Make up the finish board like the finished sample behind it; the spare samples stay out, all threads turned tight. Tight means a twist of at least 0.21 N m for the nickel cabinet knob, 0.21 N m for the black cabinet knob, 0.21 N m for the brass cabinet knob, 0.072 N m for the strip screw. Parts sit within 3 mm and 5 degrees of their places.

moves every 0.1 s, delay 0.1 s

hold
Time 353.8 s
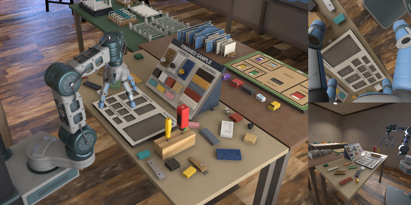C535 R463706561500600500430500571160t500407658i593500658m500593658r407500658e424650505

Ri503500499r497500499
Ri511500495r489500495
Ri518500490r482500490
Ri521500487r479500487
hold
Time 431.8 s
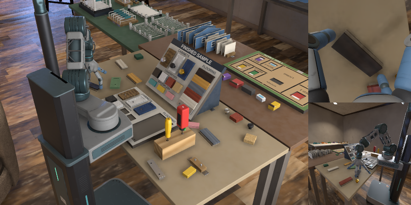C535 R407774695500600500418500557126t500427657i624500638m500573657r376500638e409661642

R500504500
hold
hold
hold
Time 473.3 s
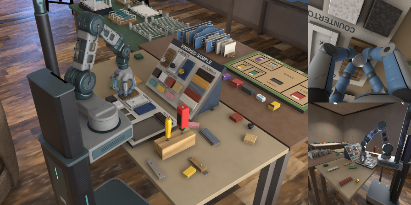C535 R459768662500600500492500600024t500478657i521500657m500521657r478500657e430649623

R500499499500561500500
R500499499500561501500
R500499499500561501500e498503498
R500499499500561500500
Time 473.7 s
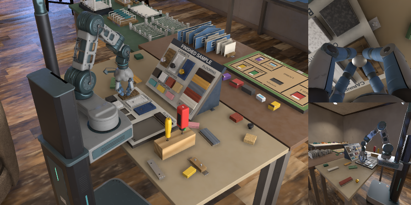C535 R460768662500600500573500568024t500478657i521500657m500521657r478500657e431649623

R500499499500561500500
R500499499500560501500
R500499499500560500500
R499499499500561500500
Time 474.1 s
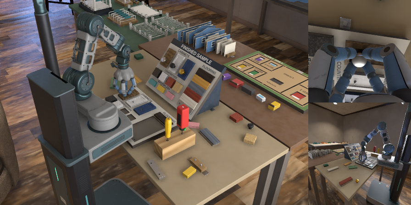C535 R460768662500600500599500486024t500478657i521500657m500521657r478500657e430650622

R500499499500561500500
R500499500500561500500
R499499500500561500500e497503498
R500499500500561500500
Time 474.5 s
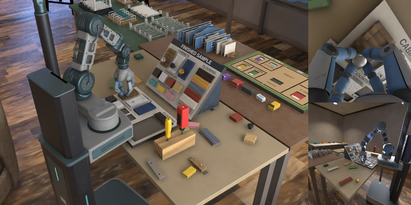C535 R460768662500600500551500414024t500478657i521500657m500521657r478500657e430650623

R500499500500560500500
R500499500500556500500
R500499500500536500500
R500499500500514500500
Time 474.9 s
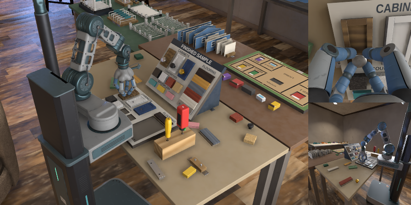C535 R460768662500600500467500406024t500478657i521500657m500521657r478500657e430650622

hold
hold
R500499500501498500500t500510496i485500492m500484492r516500492
R500499500501493500500t500503499i495500498m500494498r505500498
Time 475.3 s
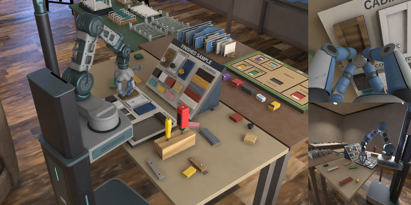C535 R460768662500600500455499411024t500478657i521500657m500521657r478500657e430650622

R500499500500473500500t500499500i501500500m500501500r499500500
R500499500500451500500t500497500i503500500m500503500r497500500
R500500500500441500500t500497500i503500500m500503500r497500500
R500500500500439500500e498502499
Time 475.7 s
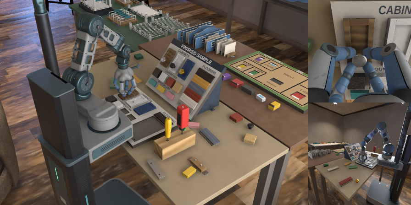C535 R460768662500600500492500400028t500476657i523500657m500523658r476500658e430650622

R500500500500439500500t500499500i502500500m500502500
R499500499500439500500m500502500r499500500
R501500500500440500500
R501500500500440500500t500499500i501500500r499500500
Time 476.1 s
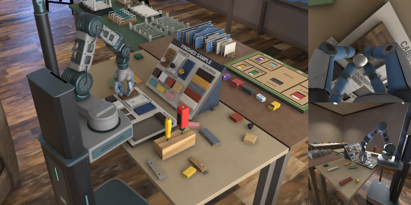C535 R459768662500600500573500432032t500474657i526500657m500526658r474500657e430650622

R500500500500439500500
R500500500500439500500
R500500500500439501500
R500499499500440501500e499502498
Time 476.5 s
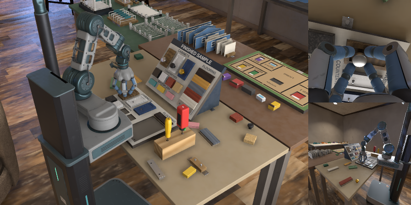C535 R460768662500600500599500514034t500473657i527500657m500527658r473500658e430649623

R500499500500440500500
R499500500500439500500
R501501501500439500500
R501500500500439500500
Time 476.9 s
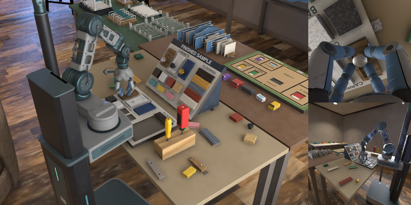C535 R459767662500600500551500586034t500473657i527500657m500527658r473500658e430650623

R500499499500440500500
R500500500500440500500
R500500500500439500500
R500500500500439500500
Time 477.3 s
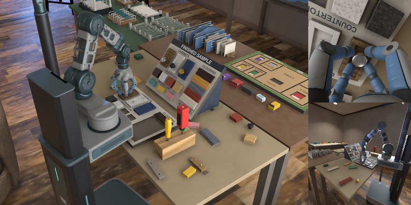C535 R460767662500600500465500594034t500473657i527500657m500527658r473500658e431649623

R500500500500440500500e498502499
R500500500500440500500
R499499499500439500500
R500500500500439500500
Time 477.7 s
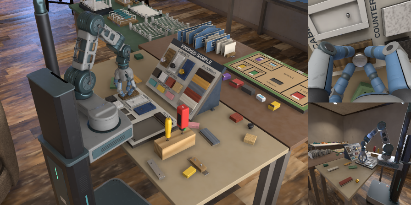C535 R459768662500600500405500531034t500473657i527500657m500527658r473500658e431649623

R501500500500439500500
R500500500501443500500
R500500500501464500500
R500500500500487500500
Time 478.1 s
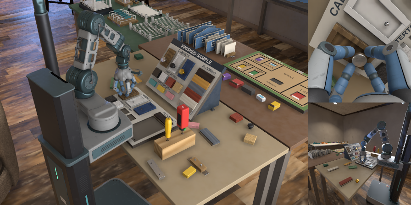C535 R459767662500600500415500447034t500473657i527500657m500527658r473500658e431648623

hold
hold
R501500500500502500500t500504500i495500500m500494500r505500500
R500501500500507500500
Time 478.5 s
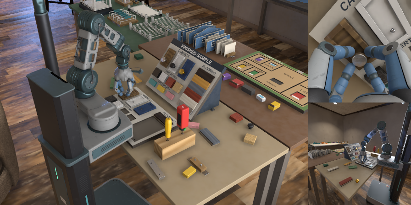C535 R459768662500600500422500437034t500473657i527500657m500527658r473500658e432648623

R500501500500528500500t500504500m500494500r505500500
R500500500500549500500i499500500m500499499r501500500
R500500500500558500500t500506498i491500496m500489495r510500496
R500500500500560500500t500512494i481500490m500480489r519500490e497502498
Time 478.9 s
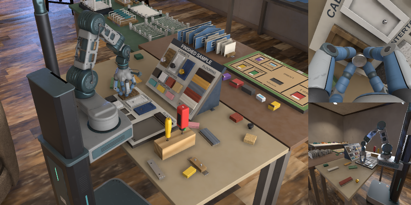C535 R459768662500600500404500471027t500476658i524500658m500523658r477500658e432648624

R500500500500561500500t500516491i474500485m500473485r526500485
R500500499500561500500i475500486
R500499500500561500500i476500487m500475486r524500486
R500499499500561500500r524500487
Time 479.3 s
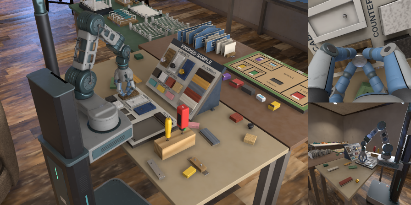C535 R459768662500600500417500556024t500478656i521500657m500521657r479500657e431649623

R500499499500561500500
R500499499500561501500
R500499499500560501500e498503498
R500499499499560500500
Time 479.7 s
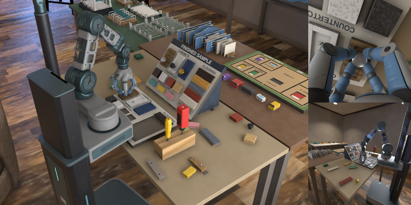C535 R460768662500600501493499600024t500478656i521500657m500521657r479500657e431649623

R500499499499561500500
R500499500500561500500
R500499499500561500500
R500499499500561500500
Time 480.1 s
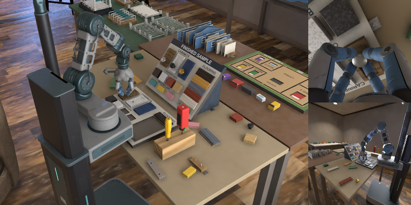C535 R460768662500600500573500568024t500478656i522500657m500521657r479500657e430650623

R500499500500561501500
R500499500500560500500e498501498
R500499500500560500500
R500499500500561500500
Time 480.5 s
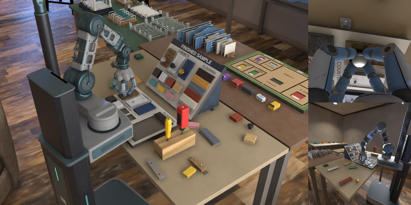C535 R460768662500600500599500486024t500478656i521500657m500521657r479500657e430650623

R500499500500561500500
R500499500500561500500
R500499500501561500500
R500499500501561500500
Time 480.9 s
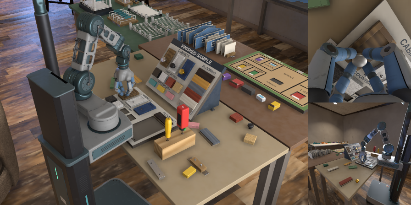C535 R460768662500600499551500414024t500478656i522500657m500521657r479500657e430650623

R500499500500561500500e497501497
R500499500500557500500
R500499500500536500500
R500499500500514500500
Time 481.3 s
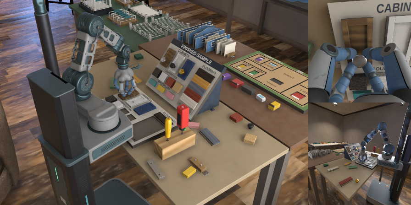C535 R459768662500600500467500406024t500478656i522500657m500521657r479500657e430651622

hold
hold
Rt500511495i482500491m500481490r518500490
Rt500504498i494500497m500493497r506500497
Rt500499500i501500500m500501500r499500500
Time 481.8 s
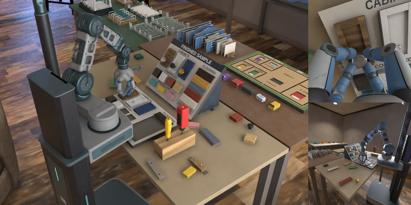C535 R459768662500600500457500410024t500478656i522500657m500521657r478500657e430650622

Rt500497500i503500500m500503500r497500500
Rt500495500i505500500m500505500r495500500
Rt500491501i509500500m500510500r491500500
Rt500493501i507500500m500508500
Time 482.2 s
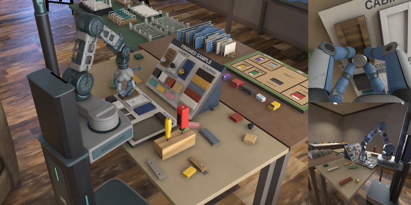C535 R459768662500600500456500410032t500474656i526500657m500525657r474500657e430650622

Rr495500500
hold
hold
R500498500
R500493500
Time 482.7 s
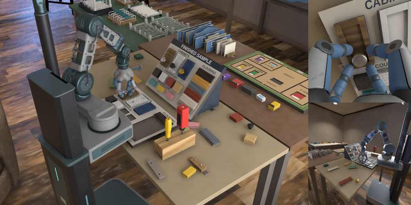C535 R459768662500600500456500410045t500468657i532500657m500532657r468500657e430650622

R500488500
R500482499
R500479500
R500485500
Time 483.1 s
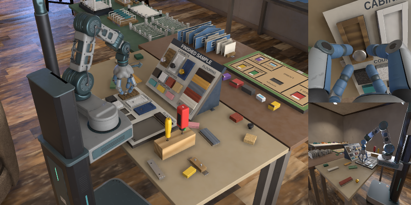C535 R459762662500600500456500410045t500468657i532500657m500532657r468500657e428649620

hold
hold
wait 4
R501501500
hold
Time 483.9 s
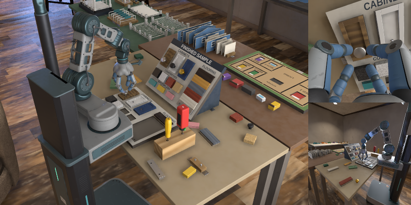C535 R459759662500600500456500410045t500468657i532500657m500532657r468500657e426648618

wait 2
Ri501500501r499500501
Rt500491503i514500504m500509503r486500504
Rt500472506i541500505m500528506r463500506
Rt500456503i570500494m500546503r434500496
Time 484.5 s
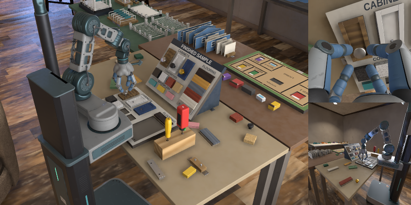C535 R460760662500600500456500410048t500467658i534500658m500534658r466500658e427648618

Rt500449497i576500480m500548498r430500485
Ri556500476m500538495r442500477
Rm500522495
Rt500494498i513500490r483500487
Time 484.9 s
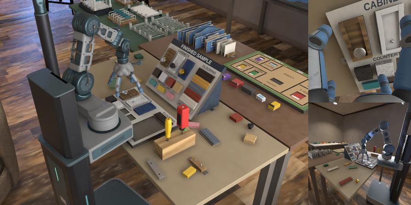C535 R460760662500600500456500410152t500412659i611500648m500583660r393500651e427648618

Ri504500497
R502499498t500505499i503500498m500496499
R513497490t500512500m500489500r498500498
R526494480t500512500m500489500
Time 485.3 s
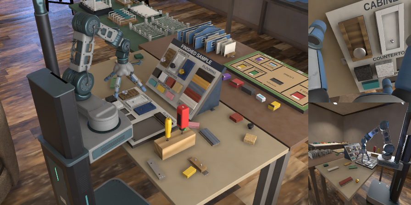C535 R460759662500600500456500410160t500408658i623500639m500592658r377500639e427648618

R539492470t500512500m500489500
R547490464t500511500m500489500
R550490461t500511500m500489500
R551490461t500511500m500490500
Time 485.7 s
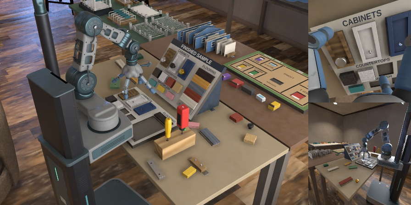C535 R475756650500600500456500410135t500424658i624500638m500578658r376500638e431646615

R551490462499496500500t500511500m500490500
R550491462499491499500t500511500m500489500e524504497
R551492461499487498500t500511500m500489500e526506496
R550493460499484498500t500512500m500489500
